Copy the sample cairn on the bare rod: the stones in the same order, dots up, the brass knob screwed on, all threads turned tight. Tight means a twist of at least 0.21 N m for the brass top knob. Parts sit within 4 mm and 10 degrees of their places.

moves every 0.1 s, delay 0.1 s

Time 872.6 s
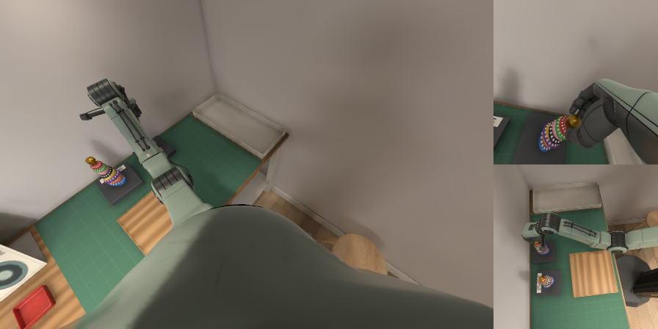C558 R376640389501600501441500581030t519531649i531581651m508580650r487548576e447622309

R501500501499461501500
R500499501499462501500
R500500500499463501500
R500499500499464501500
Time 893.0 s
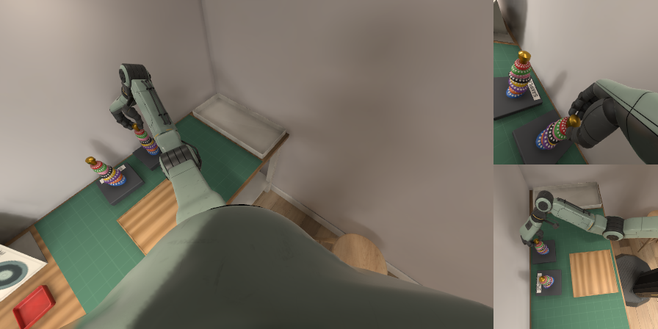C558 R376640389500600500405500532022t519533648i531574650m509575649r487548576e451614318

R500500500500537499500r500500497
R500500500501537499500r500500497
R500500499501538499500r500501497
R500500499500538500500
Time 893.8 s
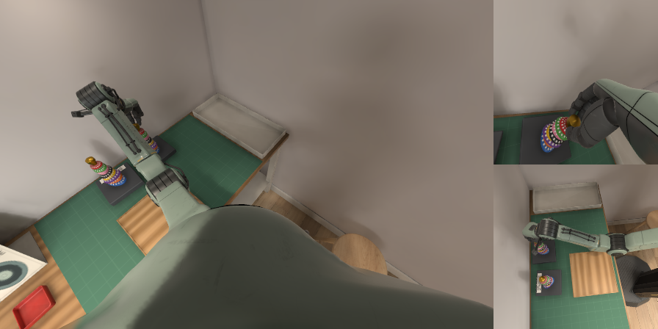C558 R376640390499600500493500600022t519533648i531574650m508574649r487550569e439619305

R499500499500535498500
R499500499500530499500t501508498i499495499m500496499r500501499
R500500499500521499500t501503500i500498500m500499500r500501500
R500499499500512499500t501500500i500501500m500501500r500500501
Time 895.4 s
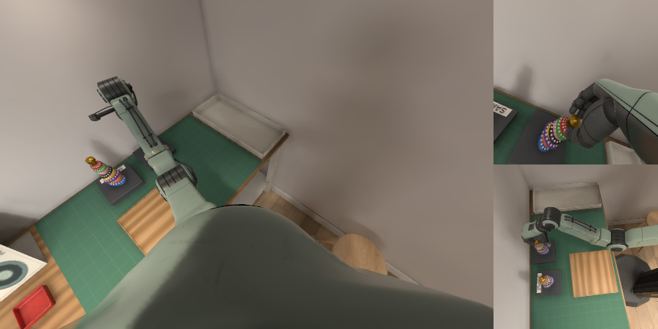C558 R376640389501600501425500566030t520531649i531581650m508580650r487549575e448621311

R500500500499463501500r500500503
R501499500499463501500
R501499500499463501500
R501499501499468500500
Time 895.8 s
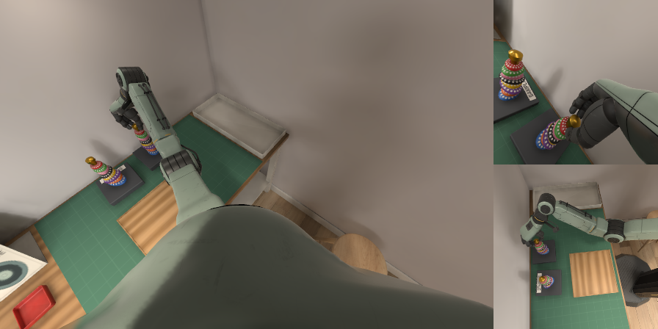C558 R376640389500600501401500515030t519531649i531581650m508580650r487548578e450610321

R500500501499474500500i499498500m500499500r500500501
R500499500499480501500t500504500i499495500m500496500
R500499499499486501500t500505500i500493500m500495500
R500499499500493500500t499500500i500493500m500495500
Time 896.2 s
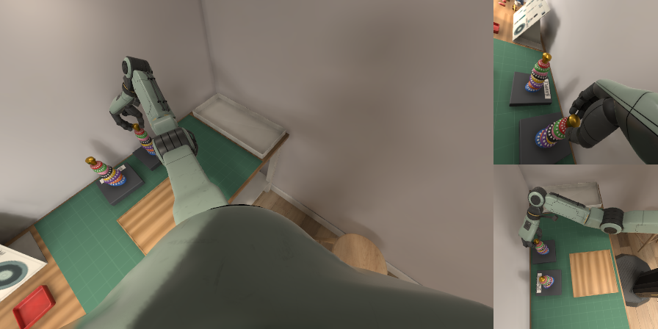C558 R376640389500600500402500483025t520533649i531577651m508577650r487548579e449596327

R500499500500498500500t500499500i500498500m500495500
Rt500504499i499497499m500499499
Rt501510498i499496498m500498498r500500498
Rt501514497i499494498m499497498r500500496
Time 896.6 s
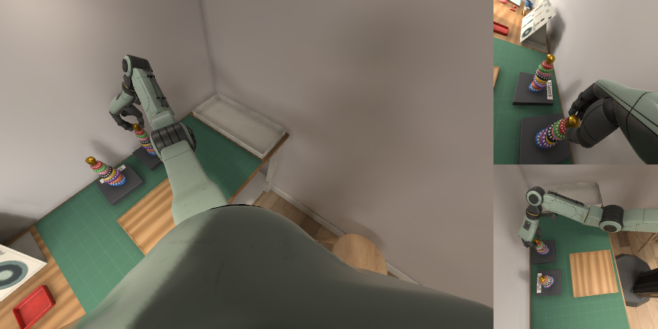C558 R376640389500600500402500481024t520533649i531575650m508575650r487549579e449595327

Rt501514497i499493498m499495498
R500500500500501500500t501512497r500500496
R500500500500504500500i499492498r500500497
R500499500500509500500r500500497
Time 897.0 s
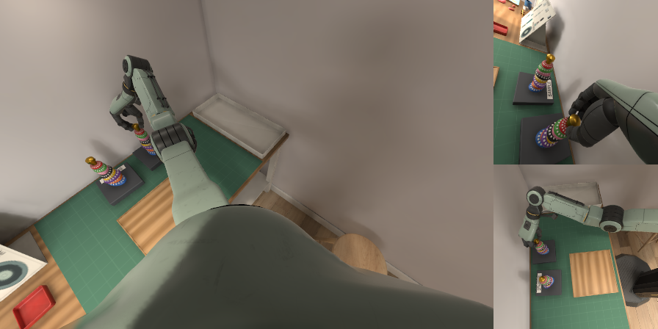C558 R376640390500600500401500484022t519534649i531575650m508575649r487549574e449597327

R500499500500516500500r500501497
R500500500500521500500
R500500500500526500500r500501497
R500500500500532500500
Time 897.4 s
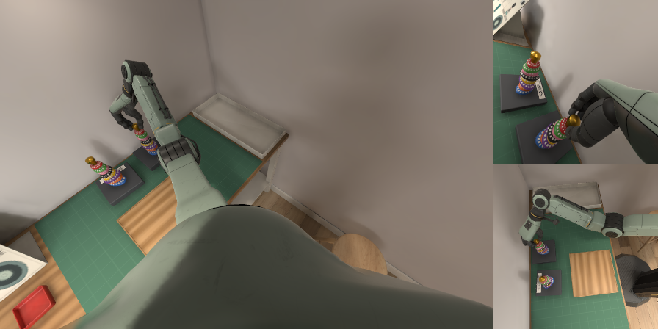C558 R376640389500600500401500515022t519534649i531575650m508575649r487550570e451610321

R500500500500535500500r500501497
R500500500500536499500
R499500500500537499500
R499499500501538499500r499501499
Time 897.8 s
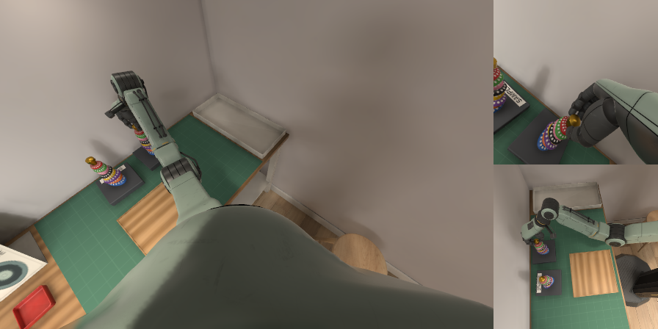C558 R376640390499600499424500565022t519534649i531574650m508575649r487551568e449620312

R500499499501538499500
R500500500500538499500
R499500500500538499500
R500499500500538499500
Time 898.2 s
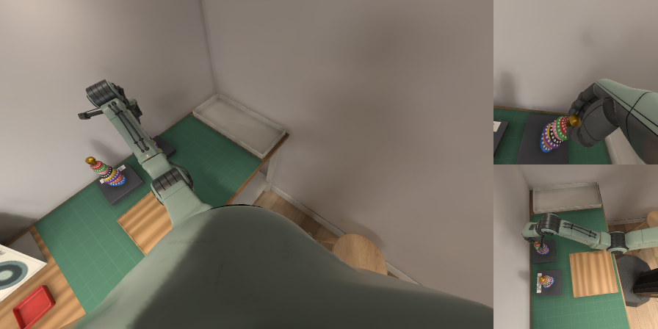C558 R376640390499600500474500596022t518534649i531574650m508575649r486551567e442621305

R500499500500538499500
R499499500500536498500
R499499499500532498500t503512497i499494498m500496499
R500499499500525499500t502506499i499497499m500498499
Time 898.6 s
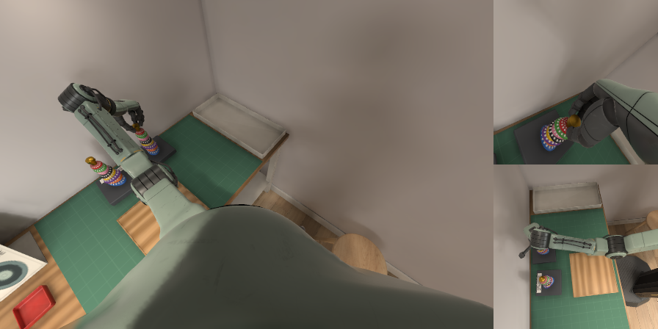C558 R376640390499600500528500596022t518534648i531574650m508575649r486551567e433611305

R500499499500516499500t501500500i500501500m500499500
R500499500500505499500t501499500m500500499
R500500500500496499500t501499500i500501500m500500499
R500500499500487500500t501499500i500501500m500501500
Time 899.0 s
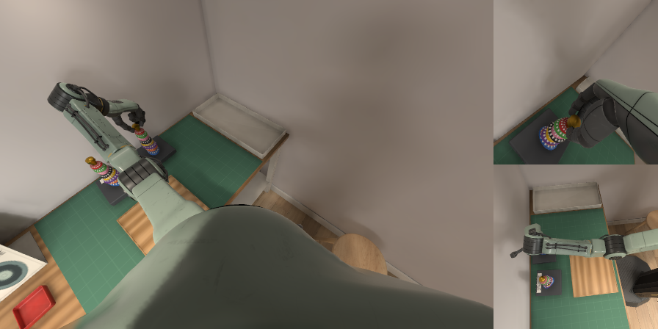C558 R376640390500600500538500593025t518532649i531576650m508576649r486551567e430608305

R500500499500477500500t500498500i500502500m500502500
R500500500500469500500t500497500i500503500m500503500
R500501500499465500500t500498500m500503500
R501501500499463500500t500501500i500502500r500499502
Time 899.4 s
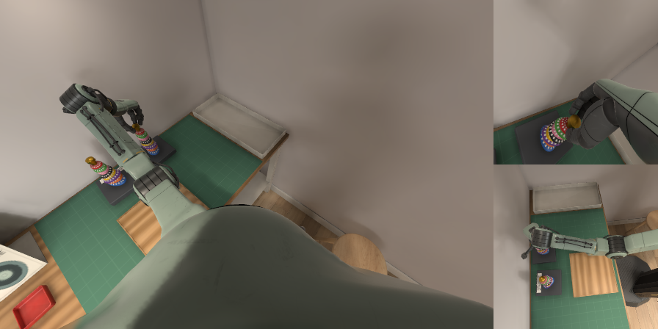C558 R376640389501600500495500600031t518529649i531579651m508579649r486551567e438618304

R501500501500462501500t501502500i500503500r500499506
R501500500500461501500r500499508
R501500500500461501500i500501499r501499507
R500501500499462500500r501499506
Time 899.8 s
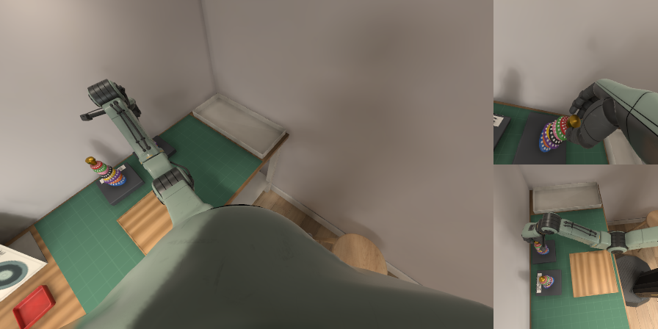C558 R376640389501600501440499580030t519531649i531581650m508580650r486550575e446622308

R500500501499462500500r500499504
R500500501499461501500r500499503
R501500500499463501500
R501499500499466501500
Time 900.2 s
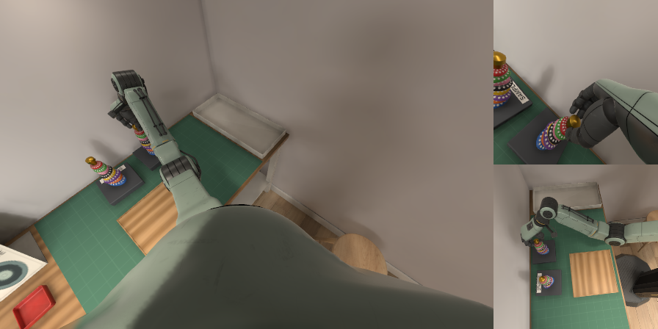C558 R376640389501600501406500533030t519531649i531581650m508580650r487548579e450615317

R501499500498468501500
R500500500499472500500
R500500500499478500500
R501499500499482500500
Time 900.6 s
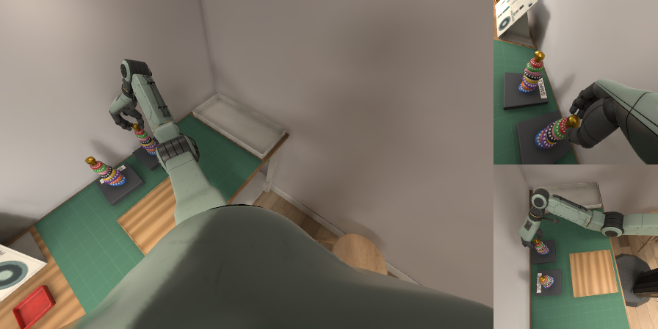C558 R376641389500600500400500491030t519531649i531581650m508580650r487548579e449601325

R500499500500484501500i500499500m500498500
R500500500500488500500i500496500m500496500
R500499500499492500500m500496500
R500499500500496500500i500496500m501496500
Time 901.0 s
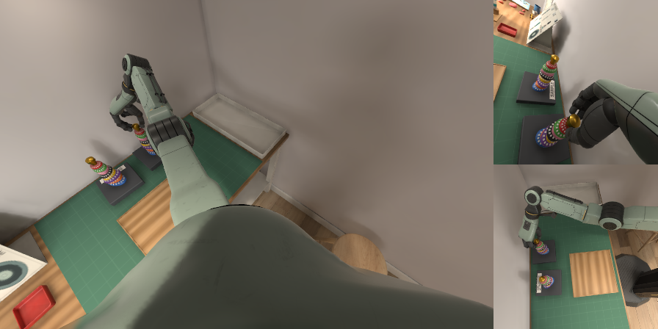C558 R376640389500600500404500472027t519531649i531578650m508577650r487548579e448587329

R500499500500499500500i500496500m501496500
Ri500496500m500495500
Ri500499500m500501500
R501500500500502500500t501507499i499499500m500498499
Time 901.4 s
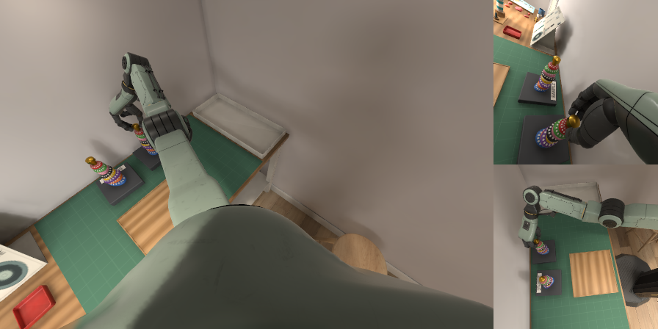C558 R376640389500600500404500471025t519531649i531575650m508574650r487548579e448586330

R501500500500507500500t502517496i498495498m500494497r500500497
R501500500500512500500t502525493i498490496m499488495r500500496
R500500500500514500500i498489496
R500500500500514500500t503517495i499491497m499490496r500500497
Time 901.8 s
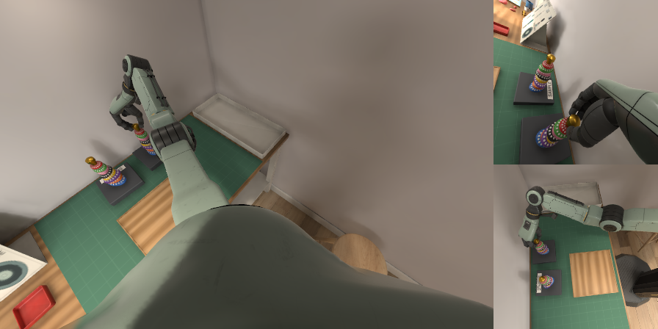C558 R376640389500600500401500486021t518534648i531575649m508574650r487548576e449598326

R500500500500517500500r500500497
R500500500500524500500r500500497
R500500500500529500500t504519495r500501497
R500500500500531500500t504521494i498490497m500489496r500501497
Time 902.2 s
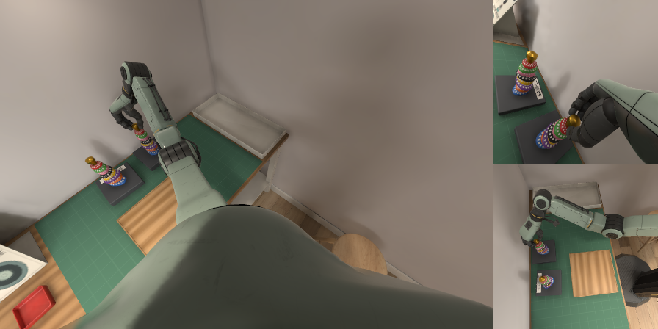C558 R376640389500600500402500521021t518534648i531575649m508574650r487549572e451611320

R500500500501532500500t504524493i498488497m499488495r500501497
R499500500501532499500t505525492i498488496m499487494r500501497
R499500500500527499500
R500500500500515500500r500501498
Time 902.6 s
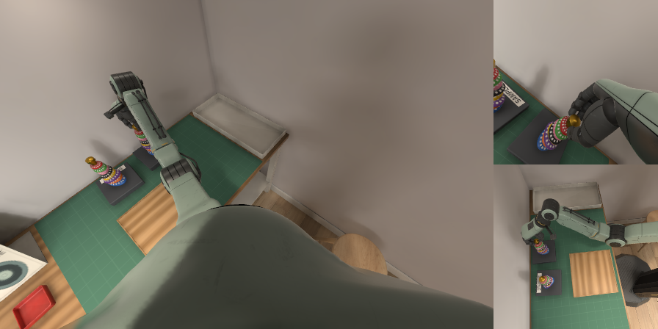C558 R376640390500600500422500563020t517535648i531574649m507574649r487550568e449620312

hold
hold
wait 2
Rt507525492r500501500
hold
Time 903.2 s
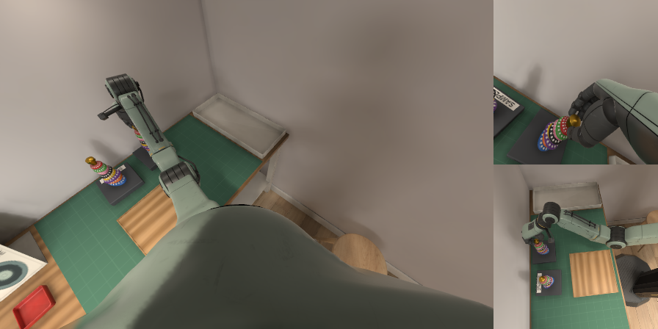C558 R376640389500600500424500565020t517535648i531574649m507574649r487552567e449621311

hold
R500500500500514500500
R500500500500528500500
R499500500500532500500
R499500500500532499500t508525492i497488496
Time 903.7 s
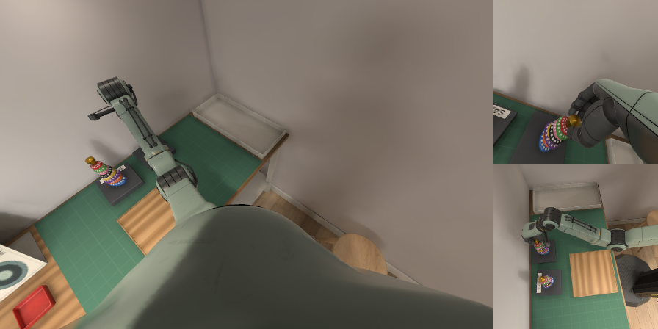C558 R376640390499600500449500586020t517535648i532574649m507574649r487552567e445622308

R499500500501533499500
R500500500501533499500
R500500500500533500500
R499500500500533500500
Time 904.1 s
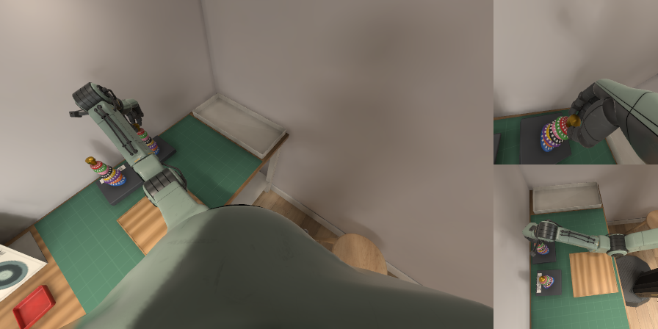C558 R376641390499600500497500600020t517535648i531574649m507574649r487552567e438618305

R499500500500532499500
R500500500500530499500
R500500500501519499500t510526492
R500500500501507499500
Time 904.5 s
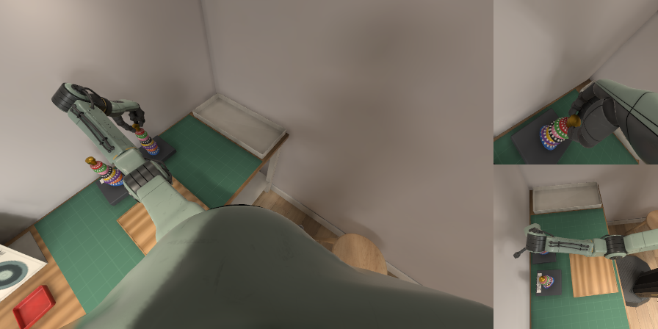C558 R376641390500600500535500593020t515535648i531573649m507574649r487552567e431609305

R500500500500502500500
Rt512526492
Rt509519494i498491497m500490496
Rt503507499i499497499m500497499
Rt500499500i500501500m500501500
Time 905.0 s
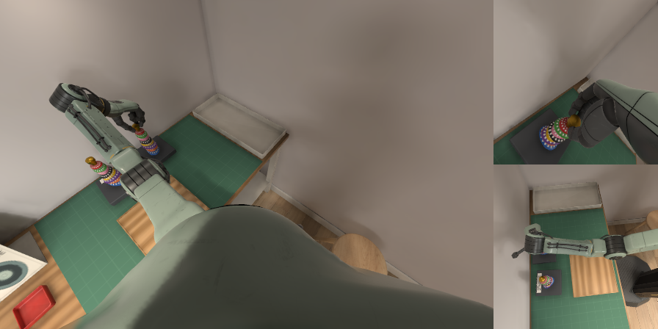C558 R376641390500600500536500593020t515535648i531573649m508574649r487552567e431609305

hold
Rt501500500i500501500
Rt501500500i500501500m500501500
Rt501498500i500503500m500503500
Rt501497500i500503500
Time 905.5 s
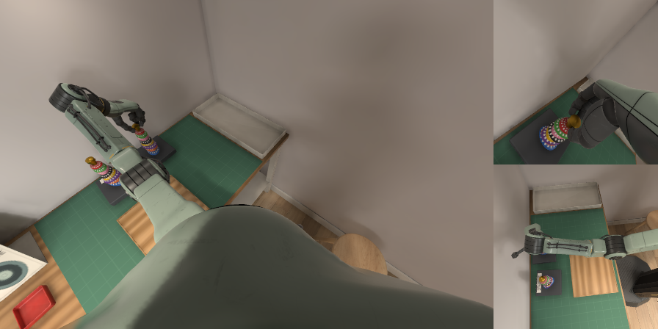C558 R376641390500600500537500593025t515532648i531576649m507577650r487552567e430608305

hold
Rt502500500i500502500m500502500r500498504
Rt503501500r500499506
Rr500499506
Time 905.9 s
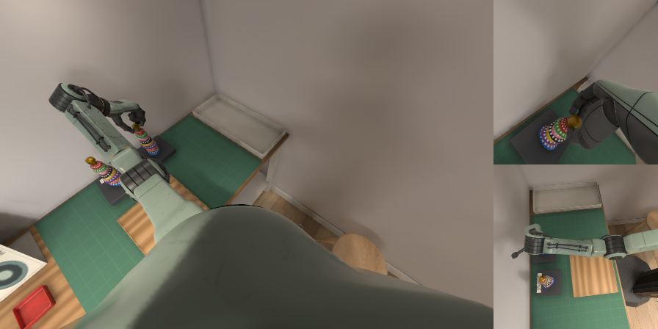C558 R376641390500600500537500593030t516530648i531579649m508580650r487550569e431608305

Ri499501500r500499507
Rt501501500m501500500r500499506
Rr500499505
hold
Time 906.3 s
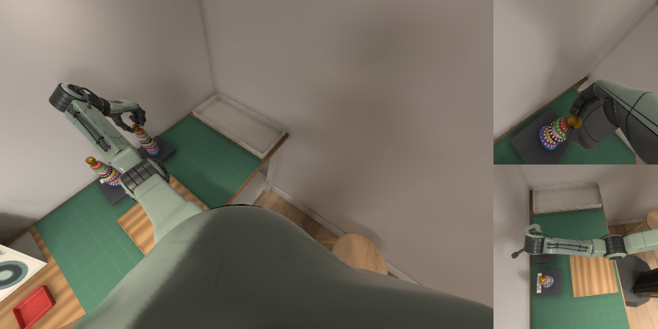C558 R376641390500600500537500593030t518531648i531580649m508580650r487549578e431608305

R500500500500496500500r500499501
R500500500500491500500
R501500500500483500500
R501500500500474500500
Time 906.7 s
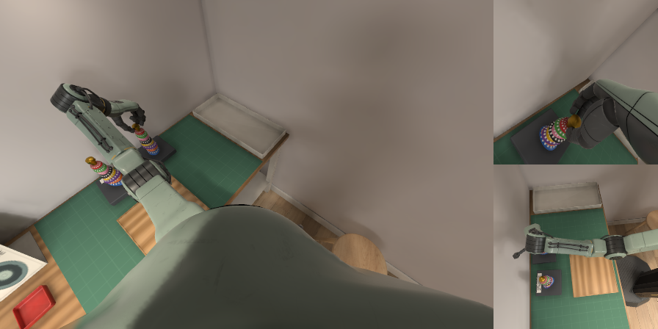C558 R376641390500600500527500596030t519531648i530580649m508580650r487548580e433613304

R501501500500467500500
R500500500500463500500
R500500500499461500500
R500500500499460501500
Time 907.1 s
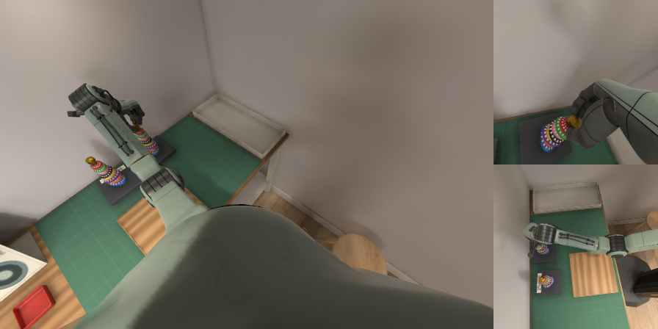C558 R376641389501600501476500597030t519531648i530580649m509580650r487548580e442621306

R501499501500460501500
R501500500500461501500
R500500500499464501500
R500500500499468501500i500501500
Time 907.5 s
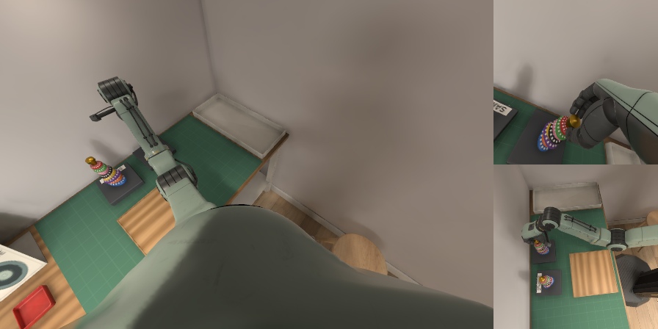C558 R376641389501600501425500566030t519531648i530580649m509580650r487548580e449620312

R500499501499477501500t501503500i500497500m500496500
R500500500499486501500t501504500m500495500
R500499500499493501500t500499500m500495500
Ri500496500m500495500
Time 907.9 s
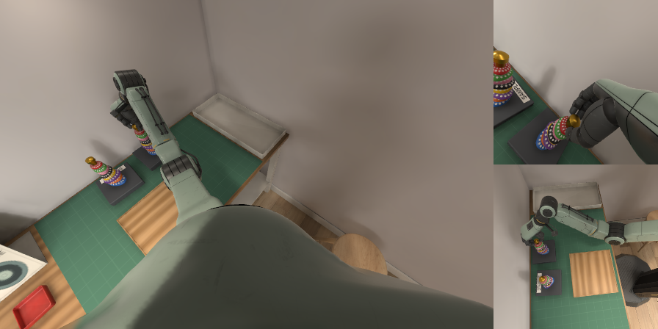C558 R376641389500600501408500540026t520532649i530578650m509577650r487548580e450616316

R500500500m499500500
R500500500500500500500i500496500
Rt500501500i500501500m500499499
R501500500500510500500t501512498i499496499m500493498r500500498
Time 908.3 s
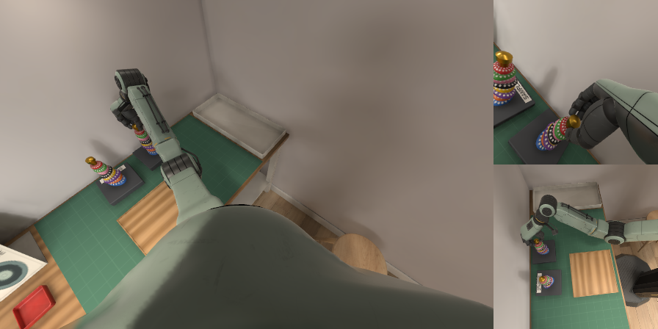C558 R376640390500600500408500539026t519530648i531575650m508576650r487548580e450616316

R501500500500523500500t502518496i499493498m500490497r500500496
R500500499500530500500
R500500499500532499500t503518495i499491497m499490496r500500496
R500500500500532499500t506521494i498491497m499488495r500500497
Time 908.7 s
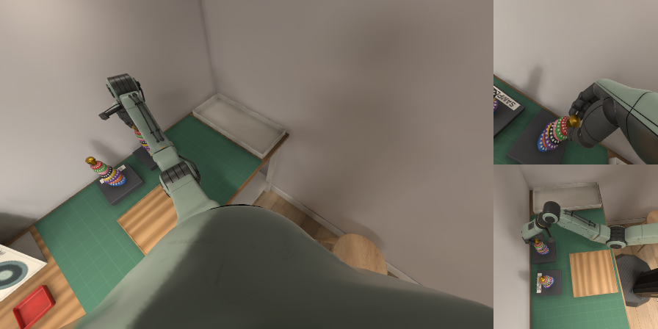C558 R376641390500600500432500573021t515534648i531574649m508574650r487548575e448621310

R500500500500532500500t509523493i498489496m499487494r500500497
R500500499500532499500t511524492m500487494r500501497
R498500498500532499500t512524493i498488496m500489495r500501497
R498499499501523499500t514524493i497488496r500501497
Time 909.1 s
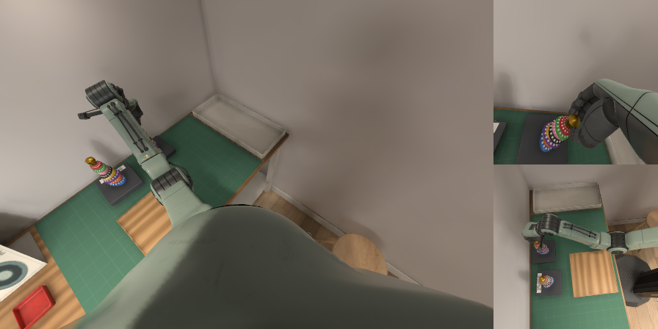C558 R376641390499600499474500596018t512536647i532574649m508572649r487549571e442621305

R498499499501510499500r500501497
hold
Rt516524492r500501498
hold
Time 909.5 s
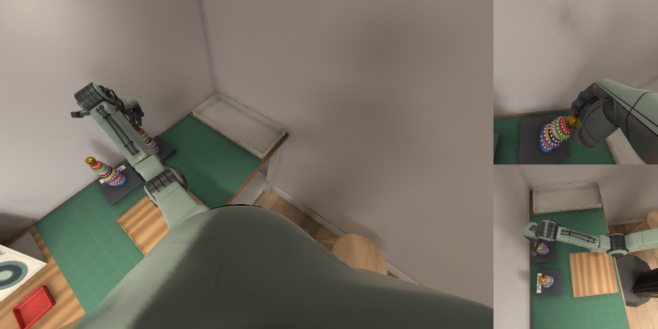C558 R376641390500600500482500598018t512535647i531574649m508572649r487550568e440620305

R498499499500512500500t518525492i497488496r500502499
R498500499500527500500
R496499498500524500500
R495499498500511500500t519524492i497486495m499493497
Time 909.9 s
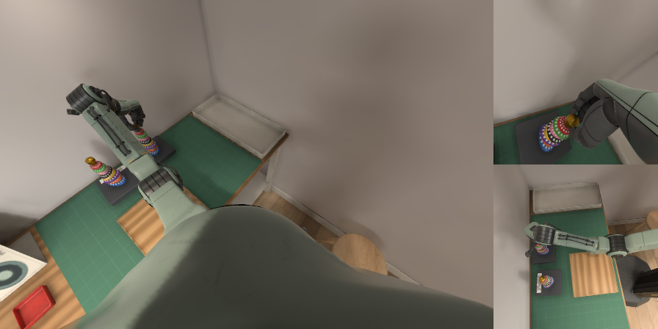C558 R377641390500600500508500600015t513537647i531575650m508568647r487552567e436617304

hold
hold
R499500500t520523492i497484494m500496498
hold
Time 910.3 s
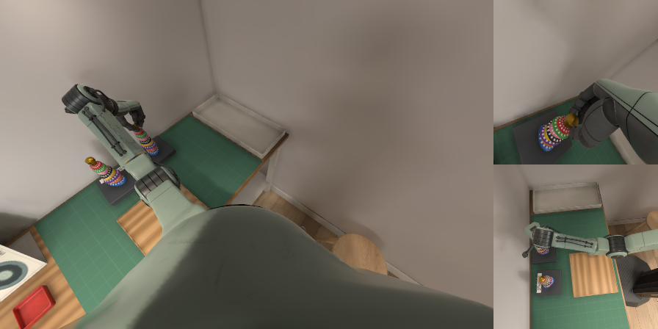C558 R377641390500600501511500599014t514537647i530575650m507566647r487552567e436617304

Rm500498499
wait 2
Rt510512497i499491497m500499500
R497500501t499500500i500499500m501500500
Rt500499500i500501500m500501500
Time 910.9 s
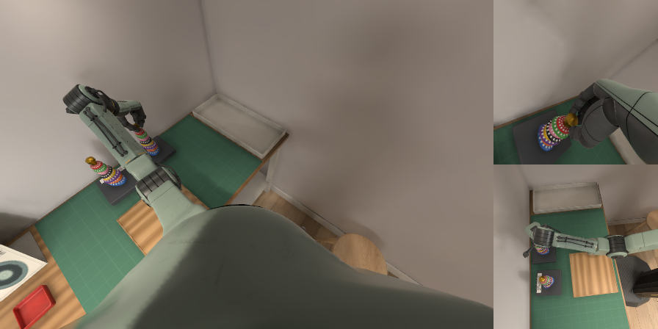C558 R378641390500600501511499599015t513536647i531575650m507566647r487552567e436617304

hold
Rt502500500i500501500m500502500
Rt502500500i500502500m500502500
Rt503496500i500505500m500506500r500500501
Rt506493501i500506500m500515502r500498505
